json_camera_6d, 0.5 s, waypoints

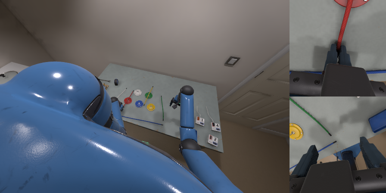R 261 91 784, 0 55 83, 81 48 -32, 94. L -247 138 1016, 7 44 90, 90 36 -24, 8. Camera 938, 0 -55 -83
{"right": {"position": [0.261, 0.091, 0.784], "rotation": [0.580, -0.679, 0.450, 0.814, 0.484, -0.321], "gripper": 0.094}, "left": {"position": [-0.247, 0.138, 1.016], "rotation": [0.431, -0.822, 0.372, 0.900, 0.361, -0.245], "gripper": 0.008}}

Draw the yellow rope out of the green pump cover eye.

{"right": {"position": [0.261, 0.091, 0.784], "rotation": [0.580, -0.679, 0.450, 0.814, 0.483, -0.321], "gripper": 0.094}, "left": {"position": [-0.244, 0.126, 1.000], "rotation": [0.430, -0.821, 0.375, 0.900, 0.360, -0.245], "gripper": 0.024}}
